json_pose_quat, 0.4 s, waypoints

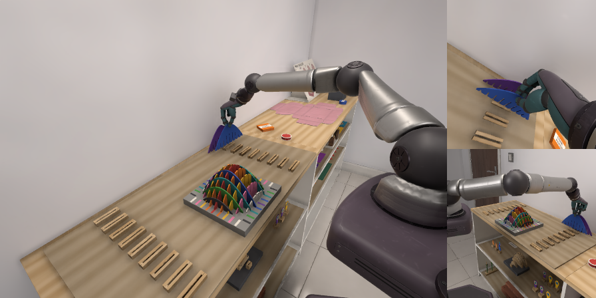R 775 -90 133, 7 2 -100, 97 23 7, 0, tips 15 39 124, 23 53 125, 6 52 125, -10 41 58, -22 40 53. Base. Camera 14 503 524, 71 -52 -48, -61 -79 -5
{"arm": {"position": [0.775, -0.090, 0.133], "rotation": [0.021, 0.619, 0.784, 0.028], "gripper": 0.000, "thumb": [0.015, 0.039, 0.124], "index": [0.023, 0.053, 0.125], "middle": [0.006, 0.052, 0.125], "ring": [-0.010, 0.041, 0.058], "little": [-0.022, 0.040, 0.053]}, "base": [0.000, 0.000, 0.000]}

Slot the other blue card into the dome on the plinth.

{"arm": {"position": [0.719, -0.051, 0.162], "rotation": [0.031, 0.737, 0.675, 0.028], "thumb": [0.017, 0.054, 0.118], "index": [0.021, 0.045, 0.122], "middle": [0.006, 0.045, 0.121], "ring": [-0.010, 0.041, 0.057], "little": [-0.022, 0.042, 0.051]}}
